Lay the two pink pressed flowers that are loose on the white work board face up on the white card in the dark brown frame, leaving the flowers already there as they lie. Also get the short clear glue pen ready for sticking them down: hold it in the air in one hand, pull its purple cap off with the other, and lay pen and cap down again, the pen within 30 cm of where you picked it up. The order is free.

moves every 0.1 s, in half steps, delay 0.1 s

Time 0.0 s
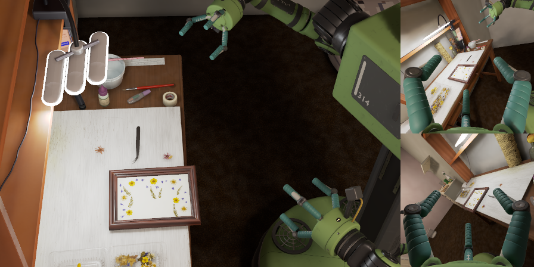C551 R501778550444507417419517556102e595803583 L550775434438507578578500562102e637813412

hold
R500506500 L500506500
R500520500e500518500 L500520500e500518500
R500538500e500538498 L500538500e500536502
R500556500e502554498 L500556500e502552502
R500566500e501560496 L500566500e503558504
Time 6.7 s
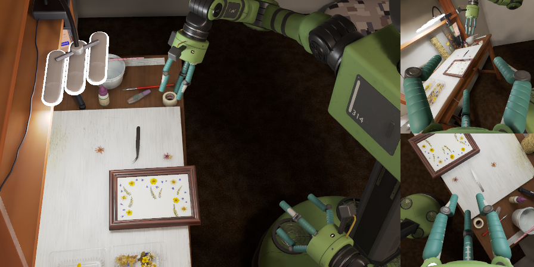C551 R487797524465580451408461501041e545794593 L550790434438507578578500562102e637828412

R476548388488510512500
R438554413504510501500
R414554443517510493500e409432478
R400552471526510486500e402422469
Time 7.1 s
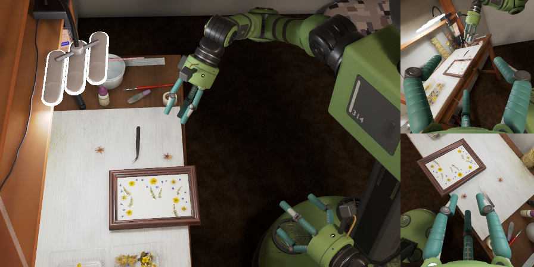C551 R488803508456572446412453510041e544798589 L550790434438507578578500562102e637828412

R396546492530510483500e409442451
R393542505532510483500
R386542510533510481500
R378546507539510480500
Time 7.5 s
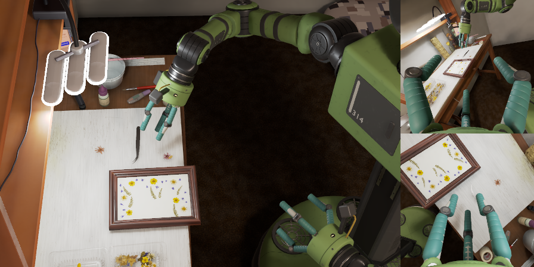C551 R472811503460582459409459508041e529788583 L550790434438507578578500562102e637828412

R371550504541510477500
R371550502543510477500
R385544504539510478500
R408534504532508483500
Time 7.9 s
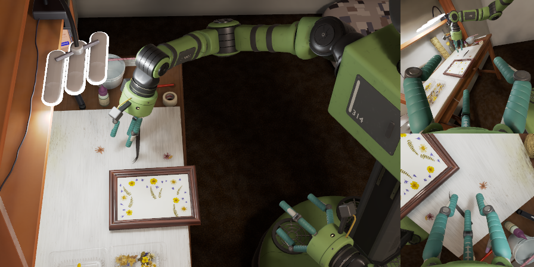C551 R453818504468592479405469505041e517789563 L550790434438507578578500562102e637828412

R436524506524506488500
hold
R485506506508502497500
R495502505
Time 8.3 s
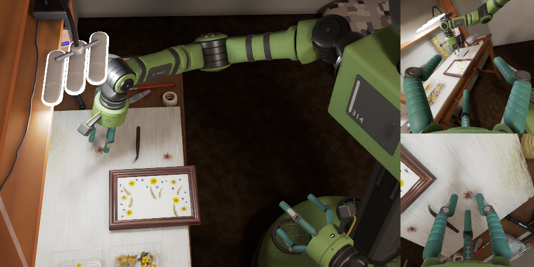C551 R441823504476597494403476504041e510785546 L550790434438507578578500562102e637828412

hold
hold
hold
hold
R498504500501500494500
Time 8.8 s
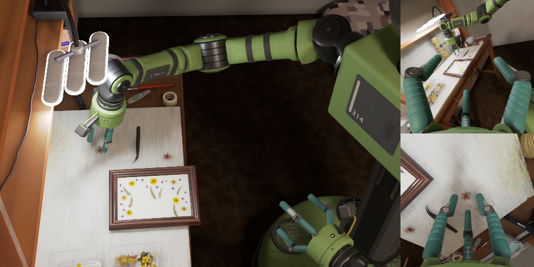C551 R440823504476597495403477504041e510784545 L550790434438507578578500562102e637828412

R498508500502500488500
R496512499503500481500
R496514499505500477500
R494514499504500477500
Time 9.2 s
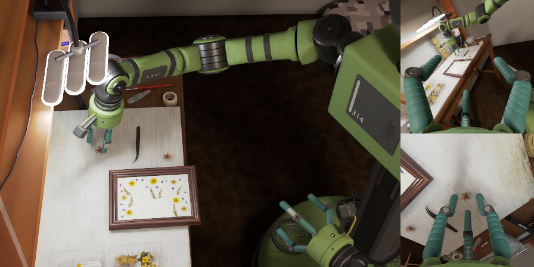C551 R440824504481598496402481504041e509782542 L550790434438507578578500562102e637828412

R494514499506500477500
R496514499505500479500
R498512498504500485500
R500512500503500491500
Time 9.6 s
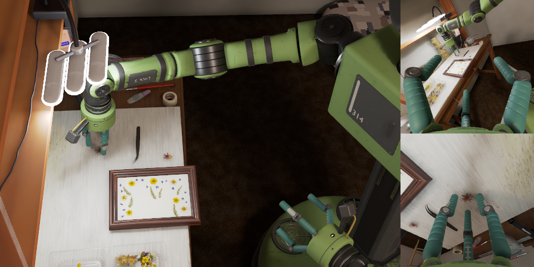C551 R439826504494600498400494504041e507775530 L550790434438507578578500562102e637828412

R500514502
R500516502
R500516502
R500516500
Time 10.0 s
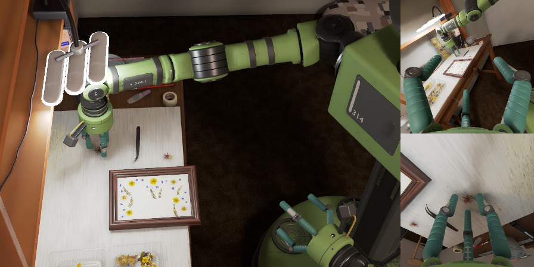C551 R439828504498600499400498503041e507771525 L550790434438507578578500562102e637828412

R500516500
R500516500
R500518500
R500500500
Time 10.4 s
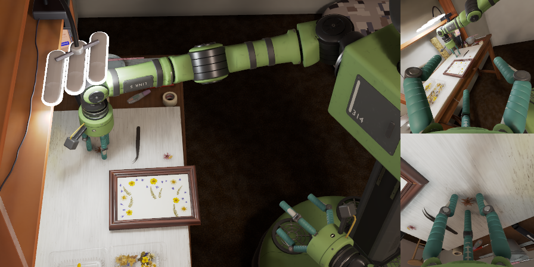C551 R439830504498600499400498504041e507772524 L550790434438507578578500562102e637828412

hold
hold
hold
hold
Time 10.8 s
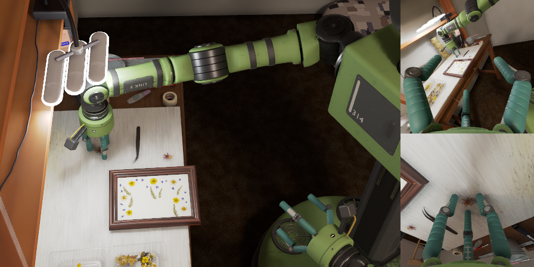C551 R439831504498600500400498503041e507772524 L550790434438507578578500562102e637828412

hold
R500502500500500500488
R500502500500500500482
hold
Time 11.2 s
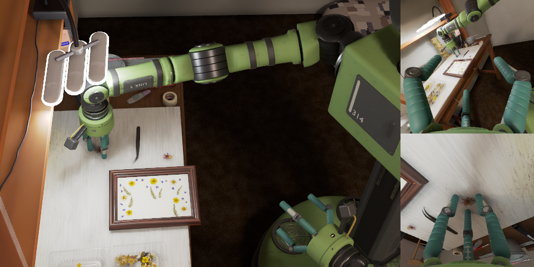C551 R439830504498600500400498504030e507772524 L550790434438507578578500562102e637828412

hold
R498504500
hold
hold
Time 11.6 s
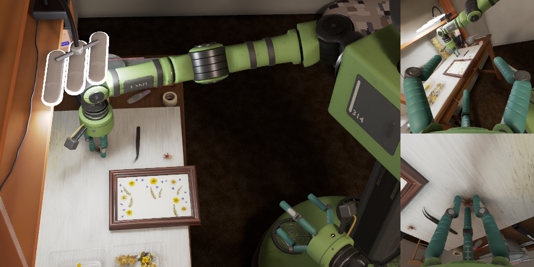C551 R439830504498600500400498504027e507772524 L551790434438507578578500562102e637828412

hold
hold
hold
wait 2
R498502500
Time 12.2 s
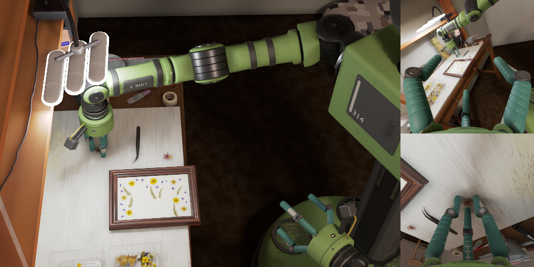C551 R439830504498600500400498504027e507772524 L551790434438507578578500562102e637828412

R498498498499500506500
R500490498496500513500
R504478499494500525500
R512466498491500532500
R533460479489500534500
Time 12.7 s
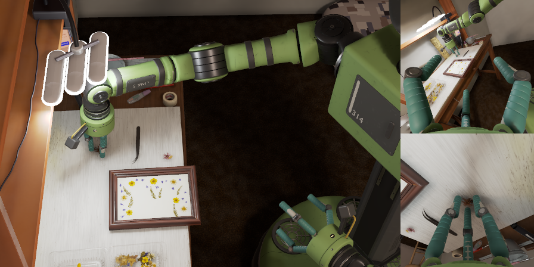C551 R438830504492600499400492504027e507778532 L550790434438507578578499562102e637828412

R553458453487498532500
R576462427486498528500
R590466413486498525500e522542535
R596472404486498516500e517538507
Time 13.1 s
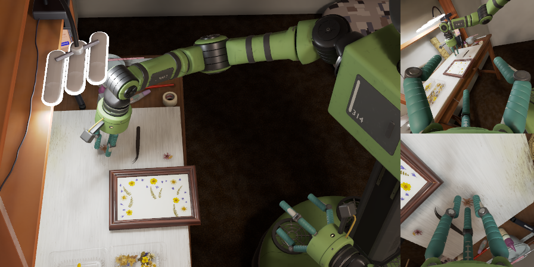C551 R445823499474596493403474505027e511786547 L550790434438507578578500562102e637828412

R600478399489498508500
R599486395495498495500
R599494395501498484500e490498435
R597502396508498472500e479474420
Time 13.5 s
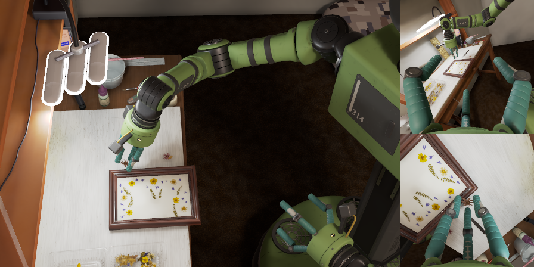C551 R460820484468594487405468506027e513792547 L550790434438507578578500562102e637828412

R593510398513498464500e476454413
R583516410516498459500e480450412
R569522424516500461500e485448415
R549526448515500467500e491460433
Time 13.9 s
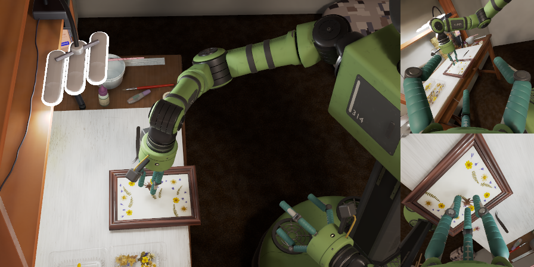C551 R475821468484598492401484504027e510787534 L550790434438507578578500562102e637828412

R528524469512500476500e497472452
R512518486e500486472
hold
R502504500502500498500
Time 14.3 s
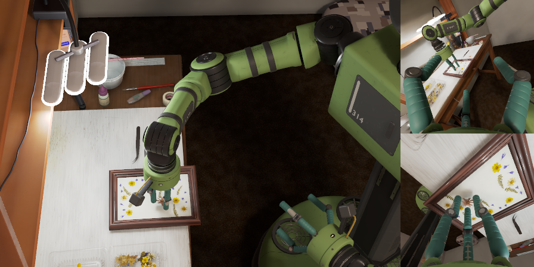C551 R481825461499600500400499503027e509782524 L550790434438507578578500562102e637828412

hold
hold
R500500500
R500500500500498500500
R498502500500492500500
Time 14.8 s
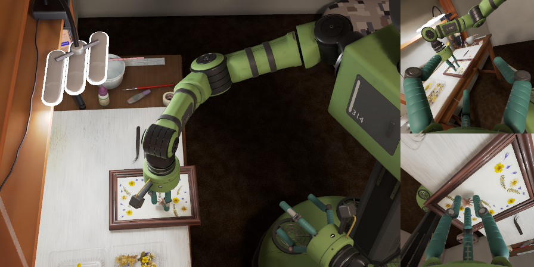C551 R481825461500600500400500503027e509781524 L550790434438507578578500562102e637828412

R498504500500486500500
R498508502500478500500
R500508502500476500500
R500510502500478500500
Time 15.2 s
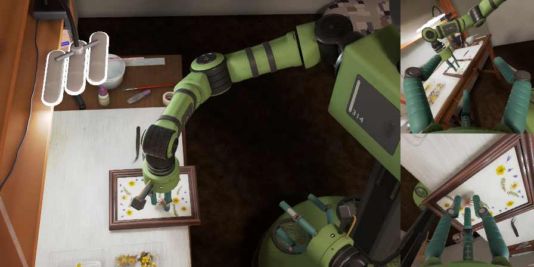C551 R481826461500600500400500495027e509781524 L550790434438507578578500562102e637828412

R500512502500484500500
R500514502500490500500
R498514502500494500510
hold
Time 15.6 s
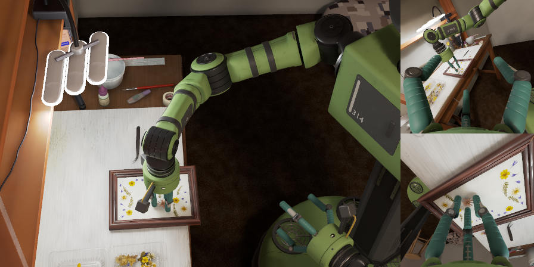C551 R481828462500600500401500486027e509782524 L550790434438507578578500562102e637828412

R500506500
hold
hold
R500500500
hold
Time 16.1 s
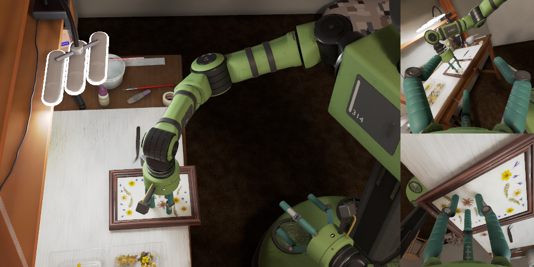C551 R481829462500600500401500485037e509782524 L550790434438507578578500562102e637828412

hold
R500484500498500502500
R500468502495502507503
R502454510488504514500
R504452524483506523500
R505462544480510527500
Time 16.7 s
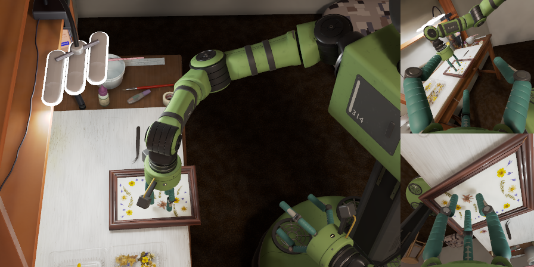C551 R481824462496600497401496487040e509781527 L550790434438507578578500562102e637828412

R508474562479514532500
R508486580479520532500
R508490592480524527500
R511500608485528519500
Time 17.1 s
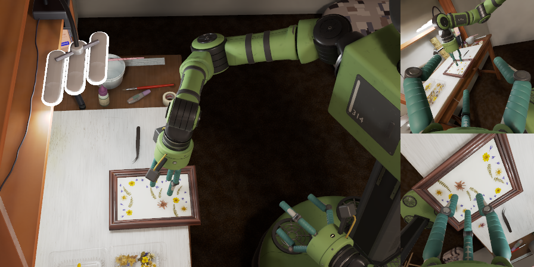C551 R482820472478597487403478496040e509782543 L550790434438507578578500562102e637828412

R510508616491530507500
R510518618499530496500
R509522610504530487500
R508522590508524485500
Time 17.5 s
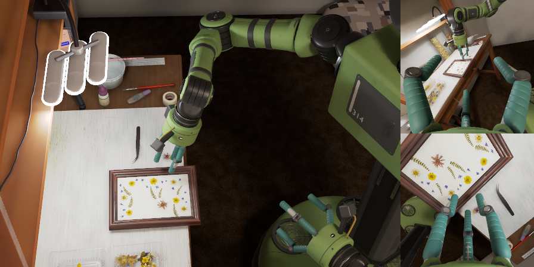C551 R484821489472595486405473513040e514782563 L550790434438507578578500562102e637828412

R506518566506518487500
R504510538505510491500
hold
hold
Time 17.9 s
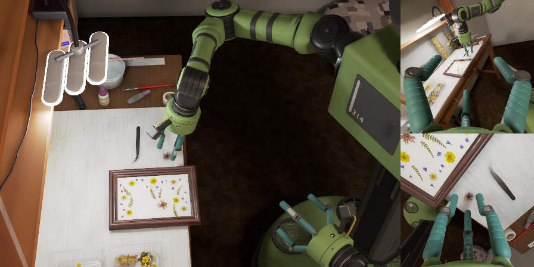C551 R485824500477597491405479521040e517779571 L550790434438507578578500562102e637828412

hold
R500500500
hold
R498502500501502496500
R496506501503506491500
R494510499505512483500
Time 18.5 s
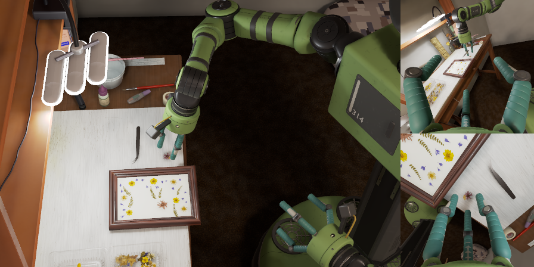C551 R484824500478597492405480522040e517779571 L550790434438507578578500562102e637828412

R492516499506520475500
R492518499507522469500
R492518499507522469500
R494518499506518475500
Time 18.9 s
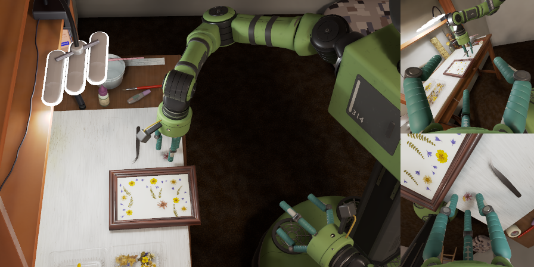C551 R483826500491600497405492531040e515781567 L550790434438507578578500562102e637828412

R496518499505512483500
R498520500
R498522500
R500520500
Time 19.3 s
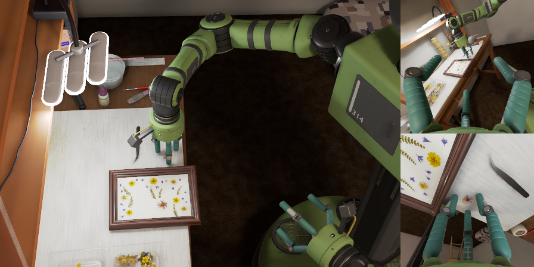C551 R482829500500600500407500537040e514782562 L550790434438507578578500562102e637828412

R500514500
hold
hold
R500504500500502500490
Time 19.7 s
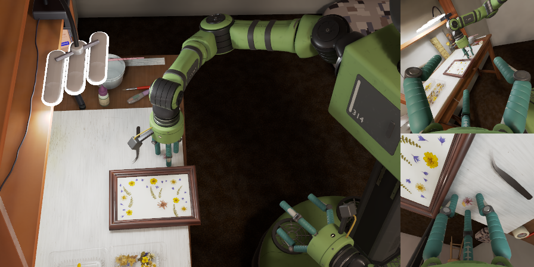C551 R482831500500600500407500537040e514783562 L551790434438507578578500562102e637828412

R500504500500502500490
R500504500500500500490
R500504500500500500494
hold
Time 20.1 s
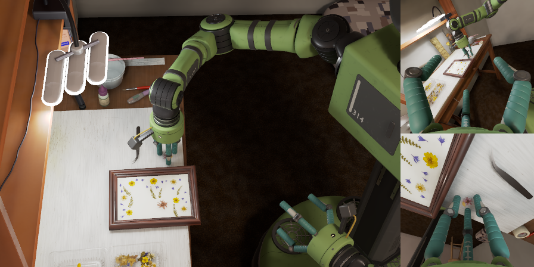C551 R483831500500600500407500538028e514783562 L551790434438507578578500562102e637828412

hold
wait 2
R498504500500500500493
hold
hold
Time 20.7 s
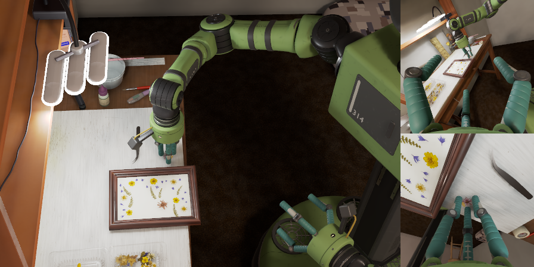C551 R483831500500600500407500538022e514783562 L551790434438507578578500562102e637828412

hold
R498502500503500506500
R498500500506500515500
R496498503511500529500
R494498503516500536500
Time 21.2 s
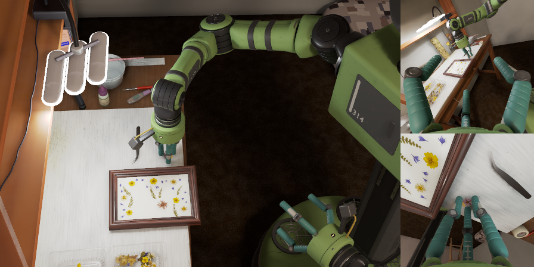C551 R482830500496600502407496537022e514783562 L551790434438507578578500562102e637828412

R492496503516500540500
R492498503517500542500
R492498503516500538500
R492498503513500530500
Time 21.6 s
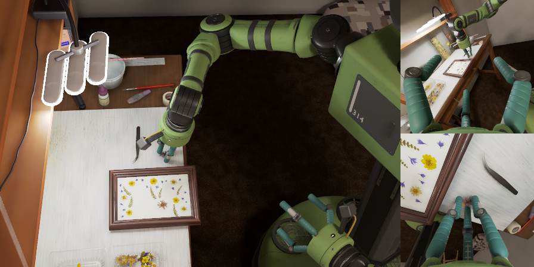C551 R482830500475596510411474536022e514783562 L551790434438507578578500562102e637828412

R492500503509500521500
R488500504
R485502506
R481502507
